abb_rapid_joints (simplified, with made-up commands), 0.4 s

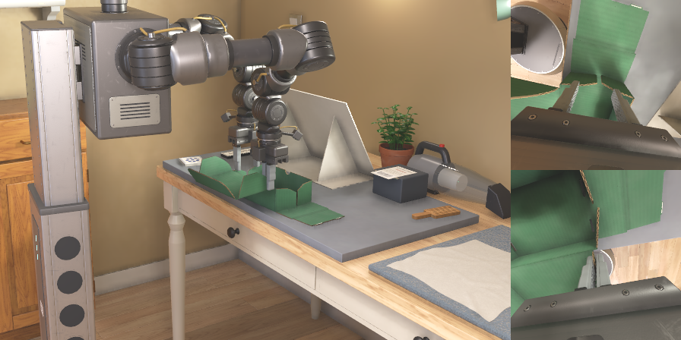R joints 95 4 -119 105 -61 -3 -4, 439 -57 106, 1 0 -100, 23 -97 0, 5. L joints 88 22 -111 106 -70 -7 96, 468 160 101, 0 0 -100, 97 23 0, 60. Torso joints 774. Base. Camera -375 -1781 733, 39 87 -29, 91 -41 1
T_ROB_R: MoveAbsJ [94.8,4.0,-119.5,105.0,-60.8,-2.9,-4.3], v10, fine, tool0;
T_ROB_R: g_MoveTo 4.6;
T_ROB_L: MoveAbsJ [88.4,22.0,-110.7,105.5,-69.7,-6.8,95.9], v10, fine, tool0;
T_ROB_L: g_MoveTo 60.3;
Set_torso [774.0];
Set_base [0.0,0.0,0.0];

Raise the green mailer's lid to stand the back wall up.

T_ROB_R: MoveAbsJ [95.6,3.3,-119.0,99.8,-61.0,1.1,-8.0], v60, fine, tool0;
T_ROB_R: g_MoveTo 30.2;
T_ROB_L: MoveAbsJ [87.5,21.9,-111.1,105.3,-69.1,-7.8,95.7], v20, fine, tool0;
T_ROB_L: g_MoveTo 61.6;
Set_torso [772.9];
